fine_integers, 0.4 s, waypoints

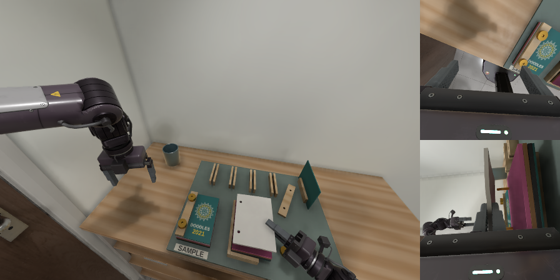R 360 -237 118, 80 59 0, 0 0 -100, 7. L 481 198 264, 0 0 -100, 0 -100 0, 110. Base. Camera 141 -11 659, 80 -9 -60, -11 -99 0
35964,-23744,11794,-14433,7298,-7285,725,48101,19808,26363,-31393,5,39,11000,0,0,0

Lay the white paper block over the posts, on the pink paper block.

35853,-23594,10891,-14407,7364,-7324,33,48124,19800,26358,-31393,4,34,11000,-19,-8,1
